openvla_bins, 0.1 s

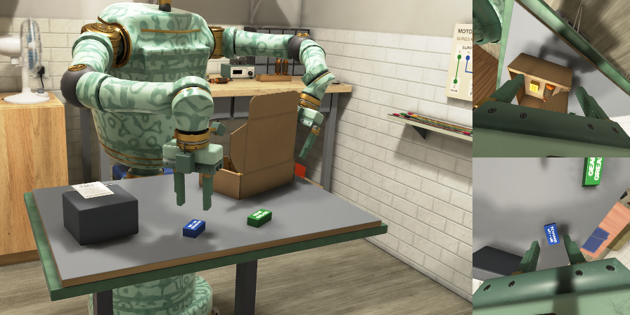R -86 89 1022, -1 94 34, 93 13 -34, 48. L 141 -29 1404, -42 91 3, 72 35 -59, 103. Base. Camera 453, 4 -96 -27

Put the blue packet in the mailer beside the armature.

128 129 128 129 128 128 111 128 128 128 128 128 128 239 128 128 128
